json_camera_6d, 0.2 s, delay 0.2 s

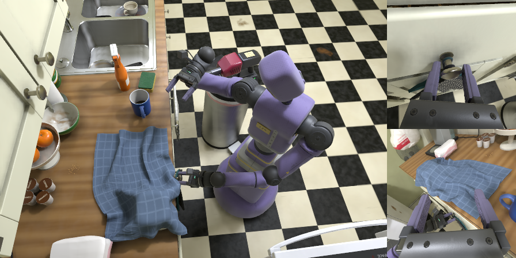R -57 -126 941, -58 79 -19, -77 -45 46, 68. L -58 215 1181, -88 4 46, 22 -84 50, 32. Camera 1155, 2 -51 -86
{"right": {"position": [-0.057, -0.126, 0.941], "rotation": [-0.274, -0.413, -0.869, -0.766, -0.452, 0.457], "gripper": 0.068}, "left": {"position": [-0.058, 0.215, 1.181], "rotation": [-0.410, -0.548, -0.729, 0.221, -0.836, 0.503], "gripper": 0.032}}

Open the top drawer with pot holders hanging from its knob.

{"right": {"position": [-0.053, -0.127, 0.940], "rotation": [-0.273, -0.413, -0.869, -0.767, -0.452, 0.456], "gripper": 0.068}, "left": {"position": [-0.010, 0.212, 1.183], "rotation": [-0.414, -0.547, -0.728, 0.222, -0.836, 0.502], "gripper": 0.000}}
